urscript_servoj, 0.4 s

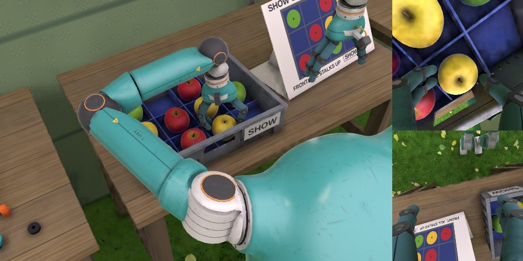R joints 129 82 -57 123 127 -107 -11, 353 -199 229, 0 0 -100, 0 100 0, 126, tips 0 -75 146, 12 74 147, -12 74 147. L joints 112 58 -66 114 -78 91 -35, 430 72 68, -5 -9 -100, -46 -88 10, 70, tips 0 45 146, 12 -42 147, -12 -42 147. Torso joints 380. Base. Camera -290 366 852, 66 -20 -72, -34 -94 -6
servoj([2.2579, 1.4280, -1.0008, 2.1390, 2.2155, -1.8759, -0.1936]) # right
rq_move(0) # right
set_thumb([0.000, -0.075, 0.146]) # right
set_index([0.012, 0.074, 0.147]) # right
set_middle([-0.012, 0.074, 0.147]) # right
servoj([1.9594, 1.0065, -1.1532, 1.9934, -1.3578, 1.5868, -0.6065]) # left
rq_move(113) # left
set_thumb([0.000, 0.045, 0.146]) # left
set_index([0.012, -0.042, 0.147]) # left
set_middle([-0.012, -0.042, 0.147]) # left
set_torso([0.380])
set_base([0.000, 0.000, 0.0000])

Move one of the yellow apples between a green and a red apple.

servoj([1.9541, 1.0053, -1.1556, 1.9978, -1.3648, 1.5814, -0.6029]) # left
rq_move(158) # left
set_thumb([0.000, 0.029, 0.144]) # left
set_index([0.012, -0.029, 0.145]) # left
set_middle([-0.012, -0.030, 0.145]) # left
